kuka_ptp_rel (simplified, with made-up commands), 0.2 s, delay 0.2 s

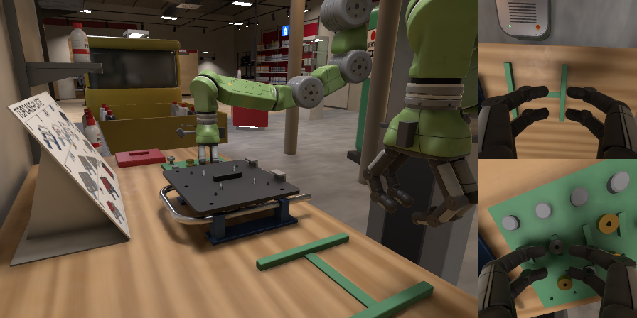R joints 12 -12 64 48 137 124 -127, 501 -284 11, 0 0 -100, -30 -95 0, 30, tips 18 -23 131, 18 23 131, -18 23 130, -18 -23 131. L joints 18 -29 82 61 65 -154 -42, 433 310 113, 0 0 -100, -1 100 0, 24, tips 18 20 131, 18 -20 131, -18 -20 131, -18 20 130. Torso joints 762. Base. Camera 818 536 302, -44 -85 -28, -89 46 0

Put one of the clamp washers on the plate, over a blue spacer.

R: PTP_REL {A1 -0.08, A2 0.09, A3 -0.20, A4 -0.04, A5 0.14, A6 -0.24, A7 0.22}
R: GRIP(29.8)
L: GRIP(24.3)
